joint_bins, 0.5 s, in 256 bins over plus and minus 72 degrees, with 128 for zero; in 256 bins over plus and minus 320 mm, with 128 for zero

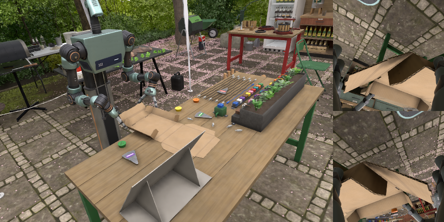R joints -17 3 121 34 -100 -146, 327 -130 48, 3 51 -86, -90 38 19, 126, tips 0 -76 145, 12 74 147, -12 74 146. L joints -18 2 122 33 -99 -145, 323 124 47, 4 -51 -86, 89 41 -20, 126, tips 0 76 145, 12 -74 147, -12 -74 147. Torso joints 748. Base. Camera 1465 -907 832, -59 65 -48, 76 64 -8

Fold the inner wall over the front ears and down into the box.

128 117 128 117 125 123 244 128 129 128 128 128 128 128 128 128 128 116 128 117 125 122 243 128 127 128 128 128 128 128 128 128 128 128 128 128
